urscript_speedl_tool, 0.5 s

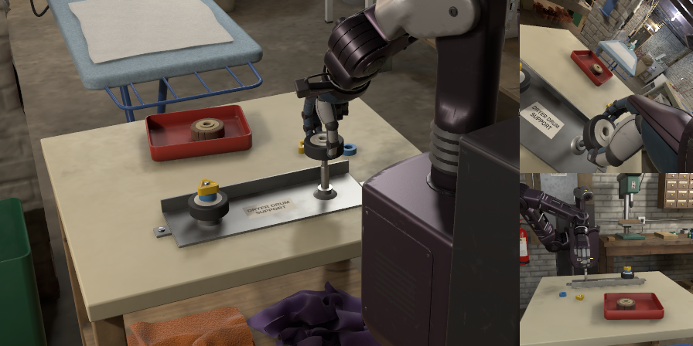R 63 568 1124, 0 100 -1, -32 1 95, 51, tips 13 8 104, 20 72 105, 5 72 105, -8 36 47, -18 35 43. Base. Camera 661, -2 48 88, 100 5 0

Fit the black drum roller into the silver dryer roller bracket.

speedl(in_tool([-0.001, -0.002, 0.047, 0.00, 0.00, 0.00]), a=5)
rq_move(140)
set_thumb([0.000, 0.000, 0.000])
set_index([0.000, 0.000, 0.000])
set_middle([0.000, 0.000, 0.000])
set_ring([0.000, 0.000, 0.000])
set_little([0.000, 0.000, 0.000])
set_base([0.000, 0.000, 0.000])
